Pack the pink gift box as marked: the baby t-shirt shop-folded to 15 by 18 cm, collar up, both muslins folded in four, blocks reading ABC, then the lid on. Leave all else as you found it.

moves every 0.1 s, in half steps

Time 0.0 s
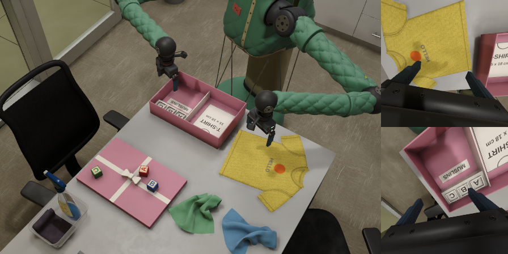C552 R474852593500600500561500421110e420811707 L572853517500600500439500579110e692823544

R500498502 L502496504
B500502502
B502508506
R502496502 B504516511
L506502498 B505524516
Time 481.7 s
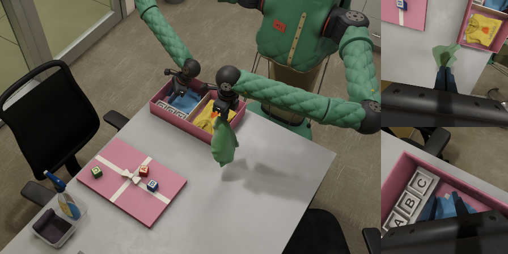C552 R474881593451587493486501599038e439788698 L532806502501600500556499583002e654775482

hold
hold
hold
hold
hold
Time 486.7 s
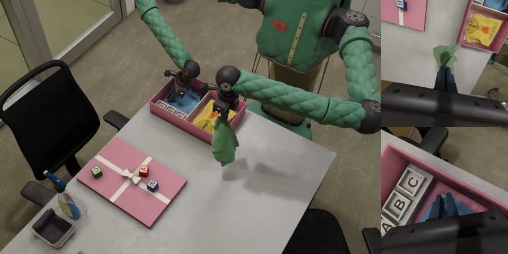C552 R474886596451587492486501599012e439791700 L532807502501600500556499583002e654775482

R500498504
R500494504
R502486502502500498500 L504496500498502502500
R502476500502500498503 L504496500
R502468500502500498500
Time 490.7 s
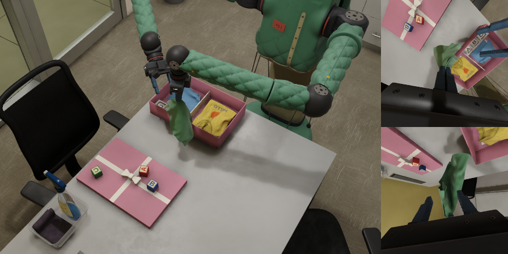C552 R474821549530553421588517544060e443785719 L488805526500600499517501599002e611771497

R504490490494502494500 L498498504
R504494494496500496500 L500496502
R504494498
hold
hold
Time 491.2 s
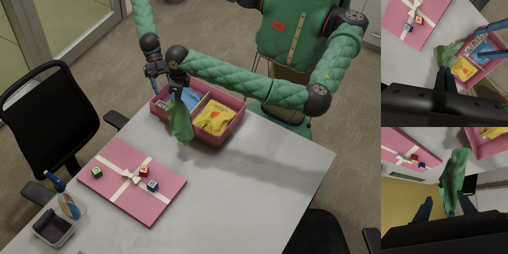C552 R474820548531550419589515543060e443786718 L488805526500600499517501599002e610771497

hold
hold
hold
R506496500
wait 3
R504498502500502502500
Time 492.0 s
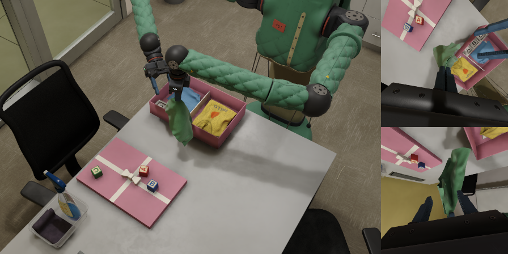C552 R474820548530550419589516543060e443786718 L488806526500600499517501599002e610771497

R504498500
R506498498498504502500
R508498498496508504500
R510500498496510504500
R510498496496510504500
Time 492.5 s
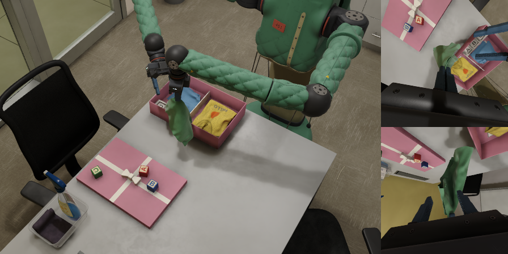C552 R475821547524549416591519537060e443785718 L488805526500600499517501599002e610771497

R510496496
Re495520488
R504498500e496528492
Re498528492 Le484508507
Re498528490 Le484508507
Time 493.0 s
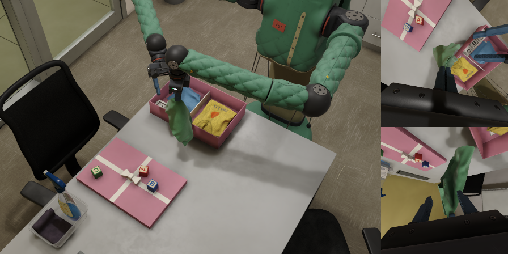C552 R476821547522549416591520536060e443789718 L488806526500600499517501599002e610771497

Re498528490 Le484508507
Re498526492
Re500528490 Le488502507
Re499532488
Re500528490
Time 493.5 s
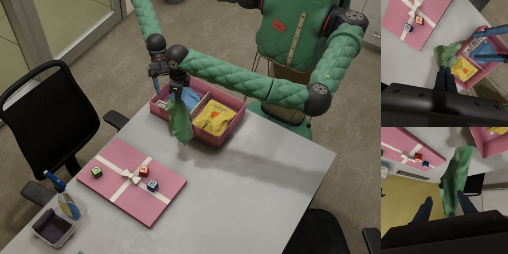C552 R476821547522549416591520536060e443795718 L488805526500600499517501599002e610770497

Re500530490
Re500530490
Re500530492
Re500530492
Re501536488
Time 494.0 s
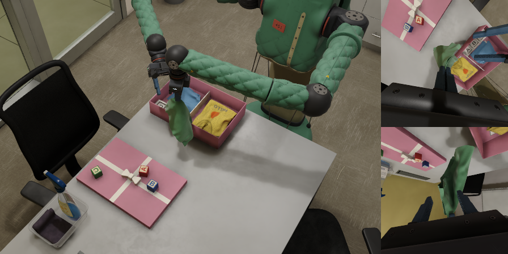C552 R476821547522549416591520536060e443802718 L488806526500600499517501599002e610770497

Re501536488
Re502534490
Re502534490
Re503538486
Re503538486
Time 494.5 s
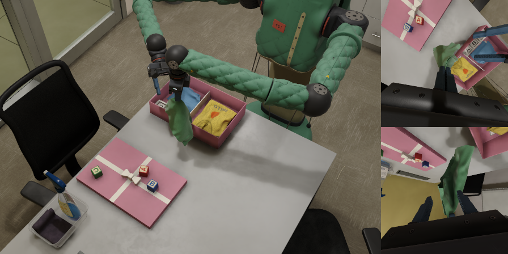C552 R476821547522549416591520536060e444810717 L488805526500600499517501599002e610770497

Re504536490
Re505540486
Re505542488
Re507548484
Re507548484
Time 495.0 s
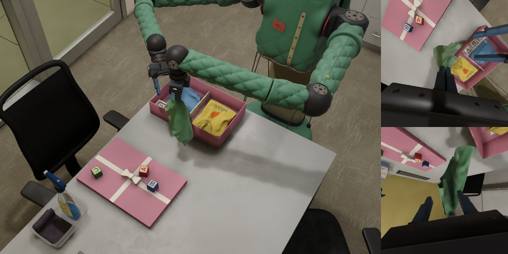C552 R476821547522549416591520536060e446819715 L488806526500600499517501599002e610770497

Re509550482
Re509550482
Re511552479
Re513554477
Re515556477
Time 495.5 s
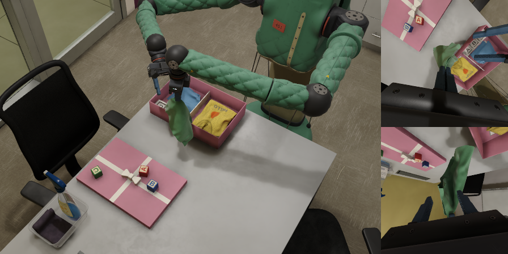C552 R476821547522549416591520536060e448831712 L488805526500600499517501599002e610770497

Re517558475
Re517558473
Re519560471
Re521560469
Re525562469
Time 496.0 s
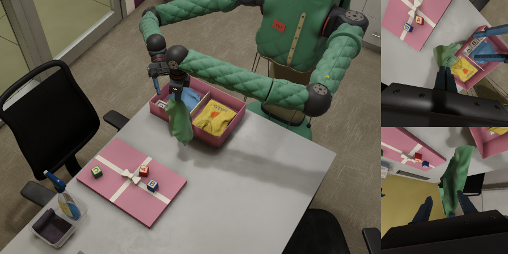C552 R476821547522549416591520536060e453845707 L488805526500600499517501599002e610770497

Re526562465
Re526560465
Re528562461
Re532562458
Re534560456
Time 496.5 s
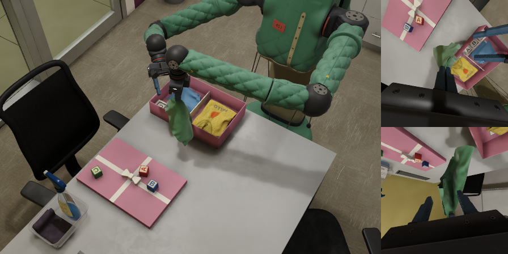C552 R476821547522549416591520536060e460861699 L488805526500600500517501599002e610770497

Re534556456
Re538558452
Re538556450
Re540554448
Re542550448
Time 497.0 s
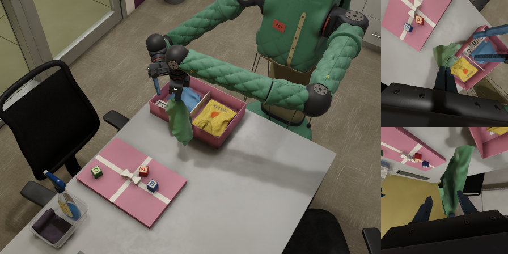C552 R476821547522549416591520536060e470876688 L488806526500600499517501599002e610771497

Re542546448
Re543544446
Re545544442
Re545540442
Re545536442
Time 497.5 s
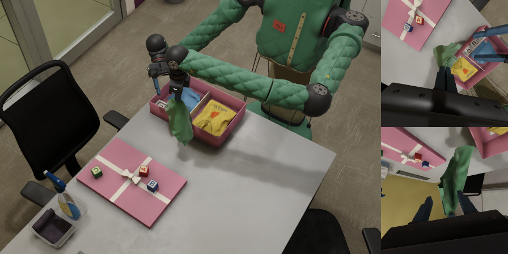C552 R476821547522549416591520536060e482888674 L488806526500600500517501599002e610770497

Re547532442
Re549530440
Re547528440
R500500500 L504498500
L504498498
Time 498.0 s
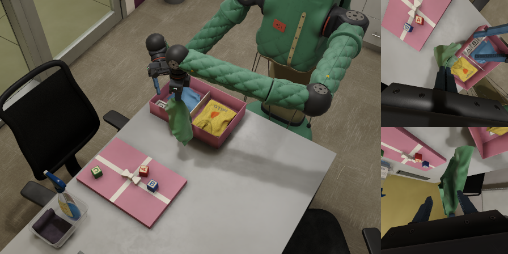C552 R475821547522549416591520536060e488892667 L488805526500600499517501599002e610770497

hold
hold
hold
hold
hold
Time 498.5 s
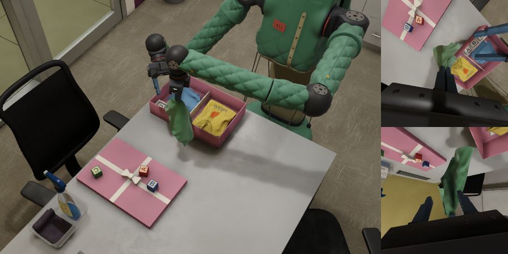C552 R475821547522549416591520536060e488892667 L488806526500600499517501599002e610770497

hold
hold
hold
hold
hold
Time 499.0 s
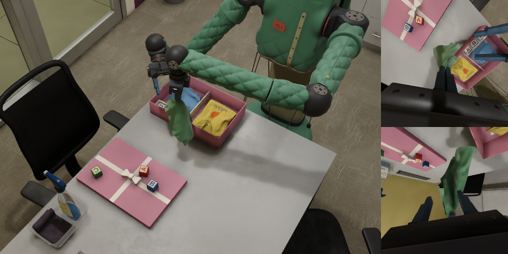C552 R475821547522549416591520536060e488892667 L488806526500600499517501599002e610770497

hold
hold
hold
hold
hold
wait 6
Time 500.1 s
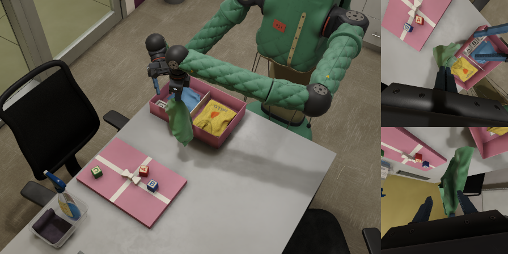C552 R475821547522549416591520536060e488892667 L488805526500600499517501599002e610770497

Re479486523
Re456468550
Re449458560
Re451458556
Re451454554
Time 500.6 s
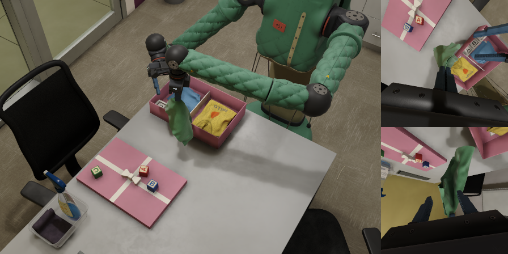C552 R475821547522549416591520536060e478884679 L488806526500600499517501599002e610770497

Re452450552
Re456448550
Re458446548
Re460444546
Re462444542
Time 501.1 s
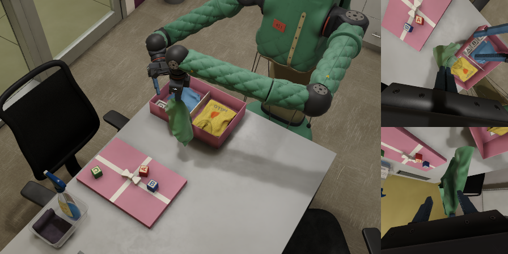C552 R475821547522549416591520536060e465869694 L488805526500600499517501599002e610770497

Re464444536
Re466442534
Re469440531
Re471440529
Re473440527
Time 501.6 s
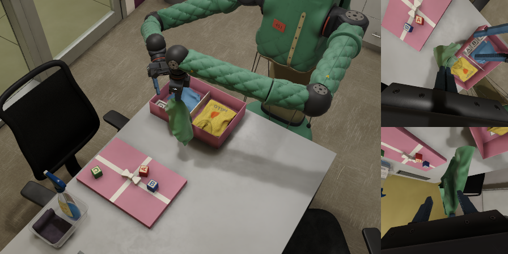C552 R475821547522549416591520536060e456851705 L488805526500600499517501599002e610770497

Re477444521
Re479446519
Re481448515
Re483450513
Re483448513
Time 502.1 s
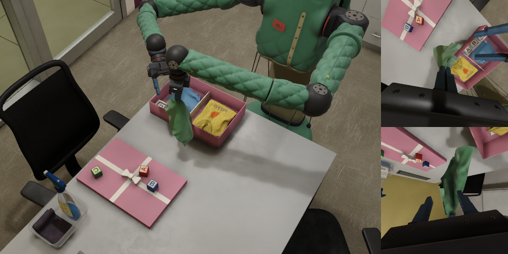C552 R475821547522549416591520536060e450835712 L488806526500600499517501599002e610770497

Re484452509
Re488458505
Re490462502
Re490462502
Re490460502
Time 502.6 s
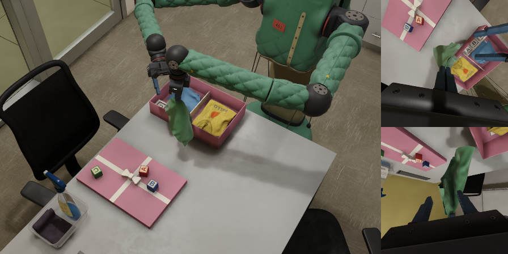C552 R475821547522549416591520536060e446821716 L488806526500600499517501599002e610770497

Re492466500
Re494472496
Re494472494
Re494470494
Re494470496
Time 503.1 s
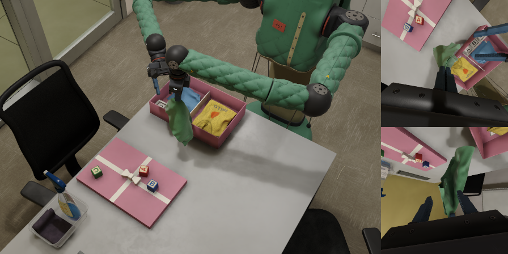C552 R475821547522549416591520536060e444810717 L488805526500600499517501599002e610770497

Re494470498
Re496476492
Re496476492
Re496476492
Re496476494
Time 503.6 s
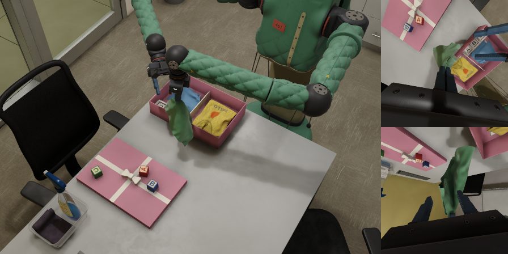C552 R475821547522549416591520536060e443801718 L488806526500600499517501599002e610770497

Re496476492
Re496478494
Re496478494
Re496476492
hold
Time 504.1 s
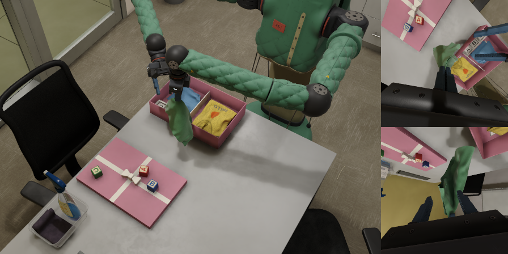C552 R475821547522549416591520536060e443794718 L488806526500600499517501599002e610771497

hold
hold
hold
R504496502500500500490
R502496502502498502491 L504496500500498500500
L504496500500494500500
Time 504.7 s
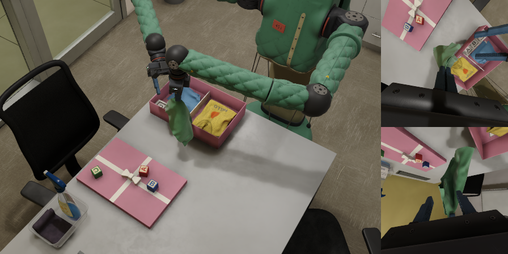C552 R475820548523550416591520537050e443793719 L488805526500600499516501599002e610771497

R500494500502496502496 L504496500500492500500
R498494500504494502500 L504498502500490500500
R496496500506492502500 L502498502500488500500
R496496500506490504500 L502496502500486500500
R494494500506490504504 L504496502500484500500
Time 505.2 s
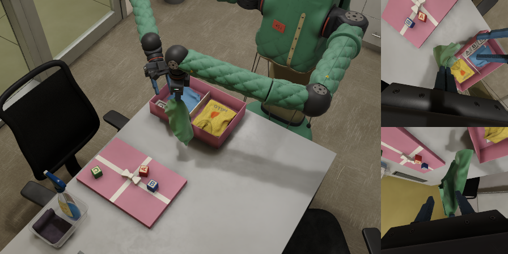C552 R473820548527554420588520544057e443793717 L488805526500600499504501600002e610771498

R494494500506488504500 L504496500500482500500
R494496498506486504500 L504496500500480500500
R494496496506486504500 L504496502500480502500
R494494496504486504500 L502498502500480502500
R496494494502486504500 L504498500502480500500
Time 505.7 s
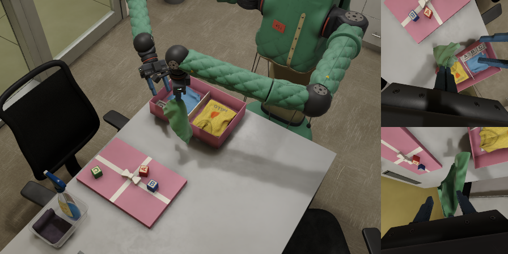C552 R470820547535559427580521556057e442793713 L488806526500600500486500599002e610771497

R498496492500486504500 L504496502502480500500
R498496490498486502500 L504496502500480500500e488498507
R498496490496484502500 L502496500500480500500
R495498488496484500500 L502496500500480500500
R497500486494486498500 L504498502500480500500
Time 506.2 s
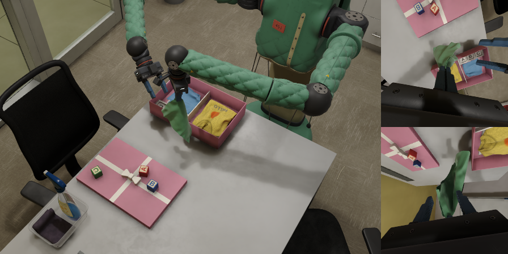C552 R469820544545557431571523566057e441795708 L488805526500600500467500594002e610770497

R499500484492488498500 L504498502500480500500
R499498486492488498500 L504496500500482500500
R499500486490488498500 L504496500500484500500
R499500484488488497500 L502496502500484502500
R501500484490488496500 L502496502500484502500
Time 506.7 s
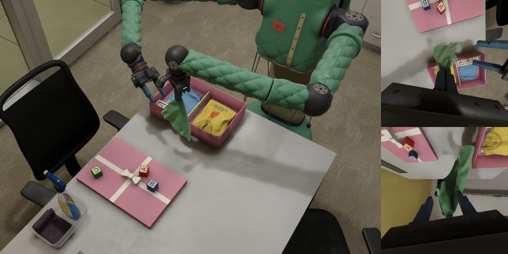C552 R468821539554550432564528572057e440799704 L488805526500600500452500588002e610770497

R501500484490490496497 L504496500500486500500
R501500486490492496497 L504498500500488500500
R503498488490494496500 L504498502500490500500
R504498490492496498500 L504496502500492500500
R504498494494496498500 L502496502500494500500
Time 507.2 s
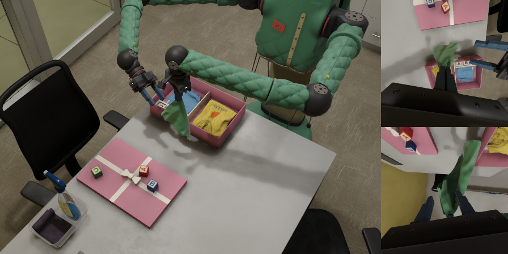C552 R467821536560542432560533573054e440804700 L488805526500600500443500582002e610770497

R504498496 L502496500500496500500
R502498498498500500500
R502496498498500500500
L504496502
hold
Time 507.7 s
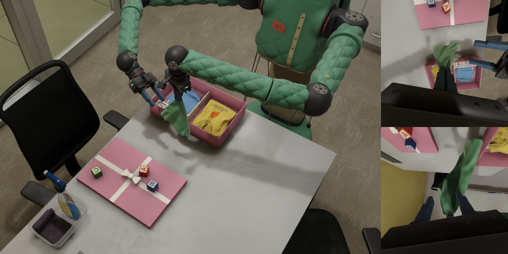C552 R467822535561541432559533573054e440805699 L488805526500600500442500582002e610770497

hold
hold
hold
R502496502
hold
R502496502 L504498504
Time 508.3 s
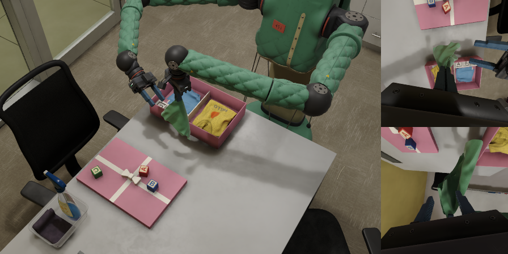C552 R467822535561541432559533573054e440805699 L488805526500600500442500582002e610770497

hold
L502496502
L502496500
hold
hold
hold
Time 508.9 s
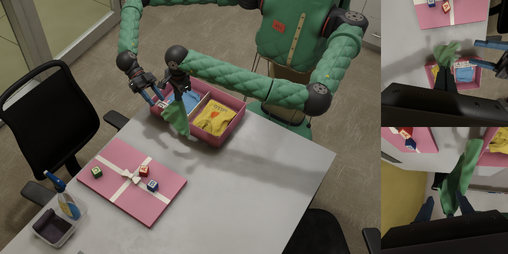C552 R467822535561541432559533573054e440805699 L488806526500600500442500582002e610770497

hold
hold
hold
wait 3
R504496500
R506498496
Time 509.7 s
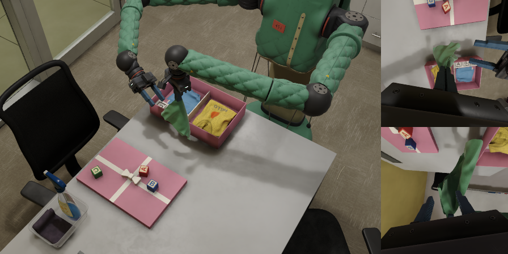C552 R467822535561541432559533573054e440805699 L488806526500600500442500582002e610770497

R510500492
R514504489500500500497
R517506485
R519508481e498508468
R521508479e498508464
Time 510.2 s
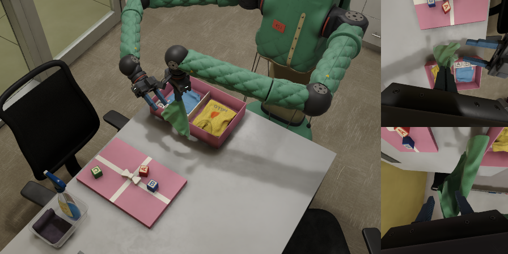C552 R471824531561541432559533573051e440806695 L488805526500600500442500582002e610770497

R519508481500500502497e498510468
R519510481e498510468
R519508481e500514466
R517506483e501514470
R513504487
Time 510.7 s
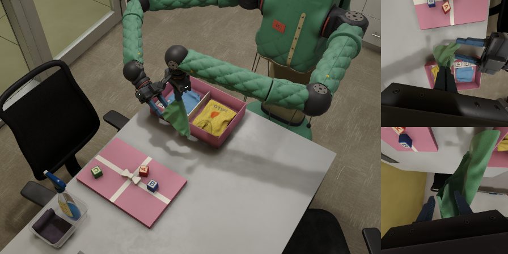C552 R475827526561541432559533573048e440807690 L488806526500600500443500582002e610770498

R512502491
R508498494
R506498498
hold
hold
hold
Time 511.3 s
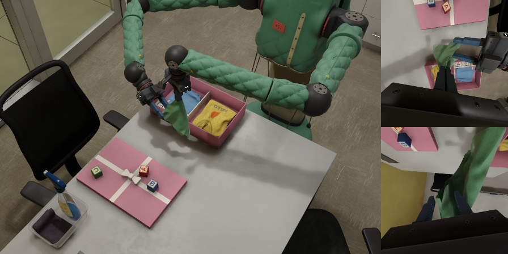C552 R476828525561541432559534573048e440807689 L488805526500600500442500582002e610770498

R502496502500500500484
hold
hold
R504496500
R504496500500500500486
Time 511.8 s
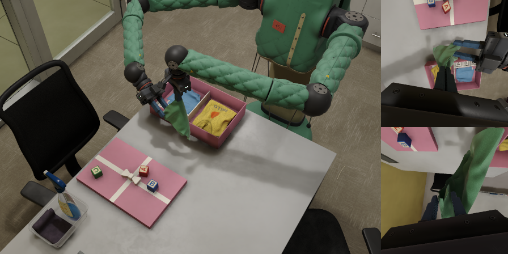C552 R476828525561541432559533573022e440807689 L488806526500600500442500582002e610770498

hold
hold
hold
R504496500500500500491
R504496500500500500491
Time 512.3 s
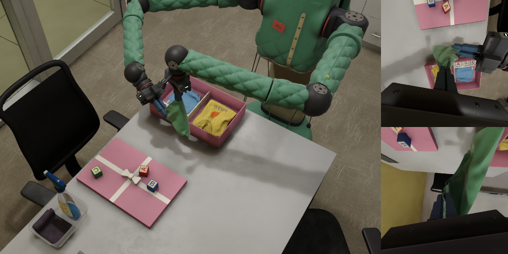C552 R476828525561541432559533573007e440807689 L488806526500600500442500582002e610770498

R502496502500500500495
hold
hold
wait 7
R502496502502500500500 L504496502500502500500
R502496502504498500500 L504496502500506500500
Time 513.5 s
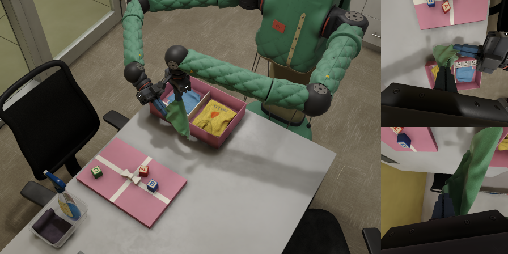C552 R476828525561541433559532574002e440807689 L488805526500600500444500583002e610770498

R502496504506496498500 L504496502500508500500
R500496504508496496500 L502498500498512500500e490502506
R496494506510496496500 L502498500498516502500
R496492508512494497500 L502496502500518502500
R496492510514492497500 L502496504500520500500
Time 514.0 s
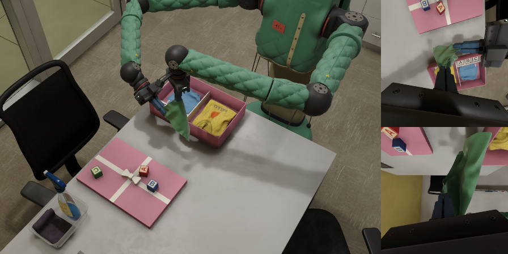C552 R475827526566545440556524579002e439806687 L488806526500600500456500590002e610769497

R496494510516492497500 L502496504500522500500
R494494510516494497500 L500496504500522500500
R495492512514496499500 L500498504500522500500
R495490512514496501500 L500498504500522500500
R495492512512496501500 L500496504500522500500
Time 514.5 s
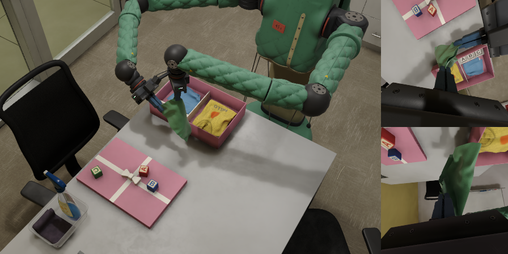C552 R472826529569552450553512584002e439803684 L487806527500600500475500597002e609770498

R495490512512496501500 L500496504500524500500
R493492514512496503500 L500498506500522500500
R493492514514496503500 L500498506500522500500e482506509
R493490514514496505500 L498498506500522502500
R493488514512498507500 L498496506500522502500
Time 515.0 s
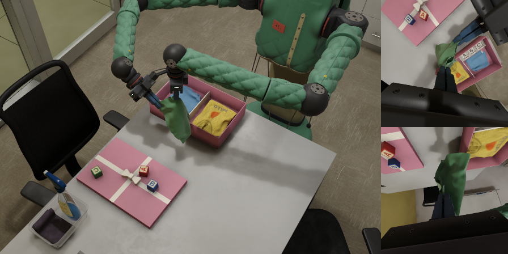C552 R469824533569560459550503587002e439799682 L486806528499600500497500600002e608771498

R491488514512498507500 L498498506500522500500
R491488516514498507500 L496498508500522500500
R491490518516496509500 L496498508500524502500
R491488518515498511500 L496498508500522502500
R489486519515498513500 L496498508500522502500
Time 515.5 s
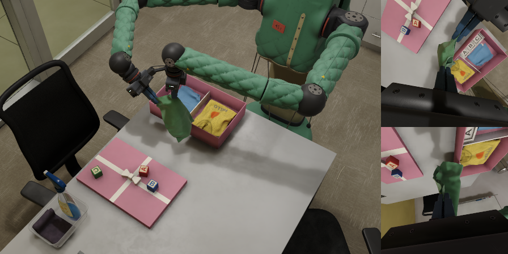C552 R466822538564570468548496587002e438794681 L484806530499600500518500598002e606772499

R487484521515500515500 L494498510500522502500e480504511
R485486523513500517500 L493498512500522502500
R483484523511500520500 L491500512500522502500
R485486523509502520500 L491502512500520502500
R485484523507504522500 L491502512500518504500
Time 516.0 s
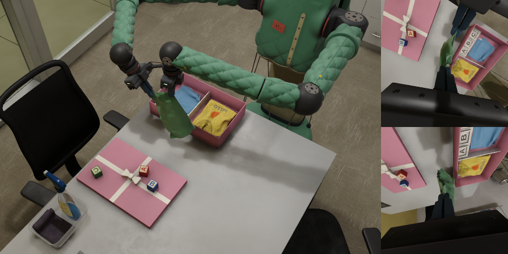C552 R461819544551583476550495586002e438787683 L481807533497600501537500593002e604772501

R485484523507504522500 L491502514502518504500
R487484523507504522500 L491504514502516504500
R487486523507502522500 L491504512500514504500
R485486523507502522500 L491504514500512504500
R485486523509502520500e502478494 L489506517502510504500
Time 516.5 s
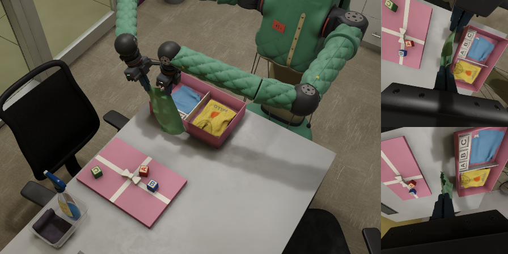C552 R456816550532592480553500585002e439782686 L477809537494600503550501587002e602775502

R485486523511504520500e502476490 L487508517502508504500
R487486523513504519500e501484488 L489506517502508504500
R489488523511502520500 L489504517502508504500e479508513
R489490521511502518500 L491508514e479512513
R491488518509502516500 L493502512502502504500
